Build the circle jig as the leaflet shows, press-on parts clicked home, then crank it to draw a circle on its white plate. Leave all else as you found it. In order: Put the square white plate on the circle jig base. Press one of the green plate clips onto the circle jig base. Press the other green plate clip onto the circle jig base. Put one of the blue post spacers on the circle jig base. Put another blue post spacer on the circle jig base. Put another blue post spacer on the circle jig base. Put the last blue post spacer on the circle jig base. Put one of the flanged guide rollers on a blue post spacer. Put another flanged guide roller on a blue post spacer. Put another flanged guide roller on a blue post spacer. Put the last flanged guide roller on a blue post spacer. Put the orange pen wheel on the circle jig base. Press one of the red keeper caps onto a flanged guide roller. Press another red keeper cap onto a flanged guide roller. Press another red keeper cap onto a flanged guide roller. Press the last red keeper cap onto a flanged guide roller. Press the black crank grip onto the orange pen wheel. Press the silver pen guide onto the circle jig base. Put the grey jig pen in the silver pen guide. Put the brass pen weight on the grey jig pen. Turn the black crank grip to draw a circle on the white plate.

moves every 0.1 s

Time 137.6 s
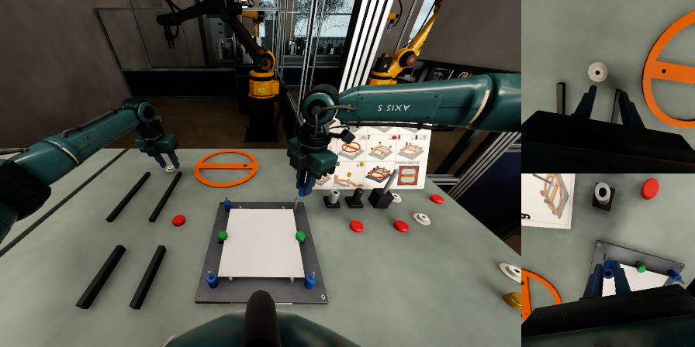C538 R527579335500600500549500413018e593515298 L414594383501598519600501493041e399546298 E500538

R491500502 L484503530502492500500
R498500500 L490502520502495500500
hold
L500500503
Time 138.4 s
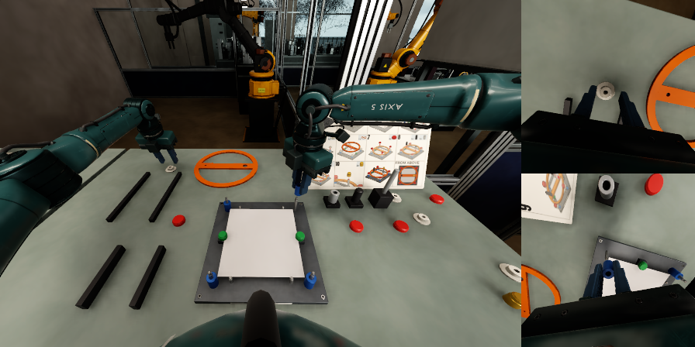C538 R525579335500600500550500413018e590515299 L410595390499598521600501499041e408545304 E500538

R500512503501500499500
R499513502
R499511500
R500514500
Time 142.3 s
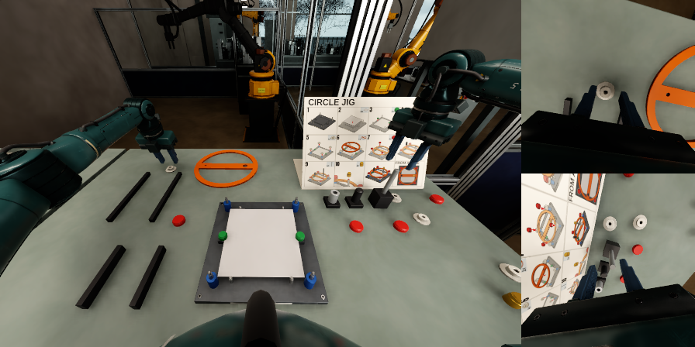C538 R595567347500600500549500413041e618521277 L410595390499598521600501499041e408545304 E500538

R541529507
R534538505
R524543504
R515546502
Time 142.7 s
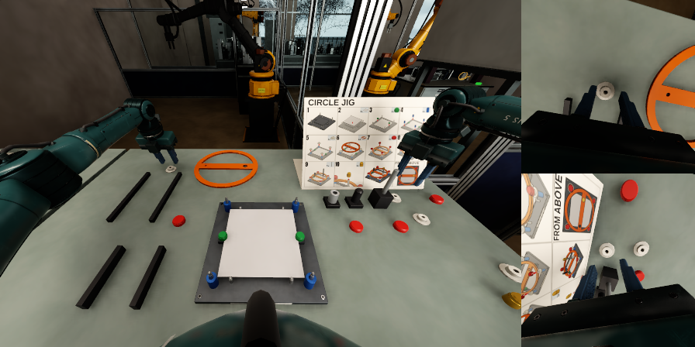C538 R608585349500600500549500413041e621528276 L410595390499598521600501499041e408545304 E500538

R506539501
R502529500
R500516500
hold
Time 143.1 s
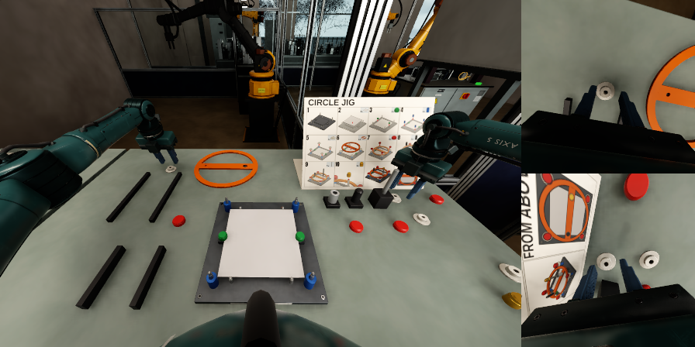C538 R610596349501600500549499413041e621532276 L410595390499598521600501499041e408545304 E500538

R500500500
hold
R500500500
R499506501
R498514501501499500500
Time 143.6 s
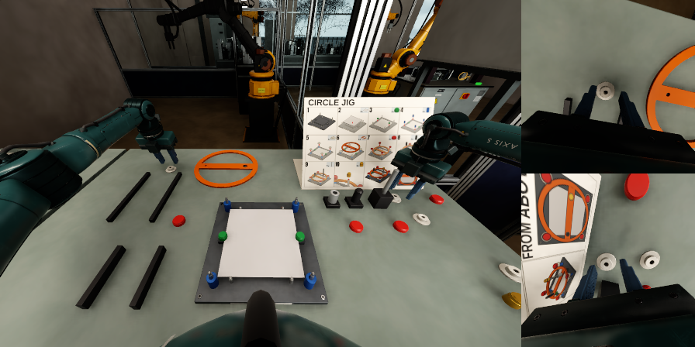C538 R610596349501600500549500413041e621533276 L410595390499598521600501499041e408545304 E500538

R499516501
R500515500e499500501
R500509500e499499501
hold
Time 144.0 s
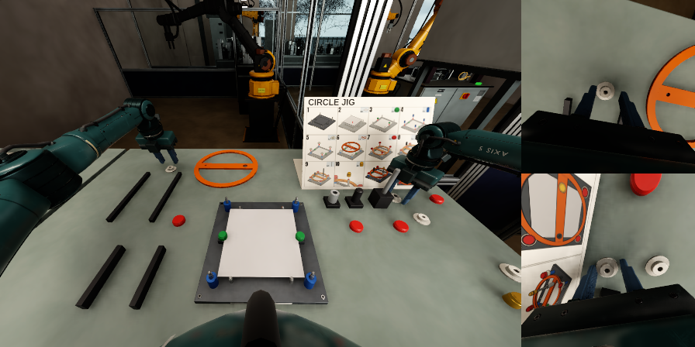C538 R609602350501600501550501413041e621533277 L410595390499598521600501499041e408545304 E500538

hold
R500489500
R500478500
R500474499
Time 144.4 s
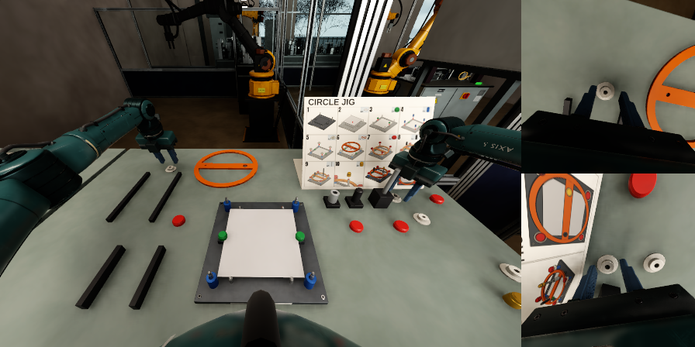C538 R609597350501600501550500413041e621532276 L410595390499598521600501499041e408545304 E500538

R500478498499500500500
R500488498
R500496499
hold
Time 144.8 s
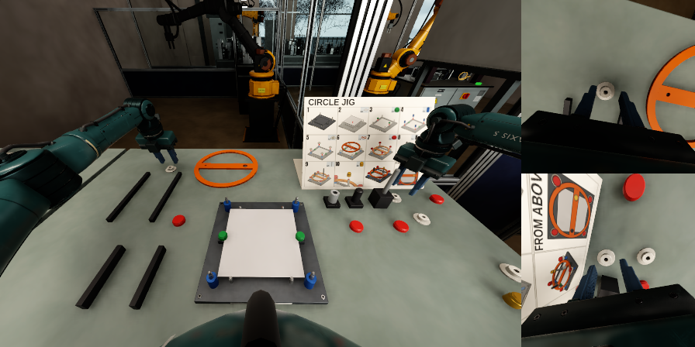C538 R609591349501600500550500413041e622530275 L410595390499598521600501499041e408545304 E500538

hold
R500507501
R500515502
R500520501
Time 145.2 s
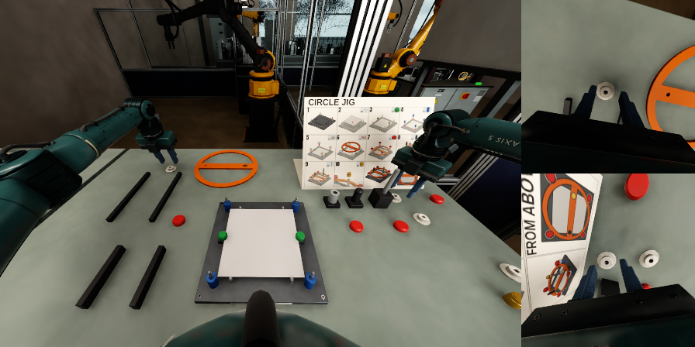C538 R609595349501600500550500413041e621531276 L410595390499598521600501499041e408545304 E500538

R500521501
R500518501
R500512501
R500506500
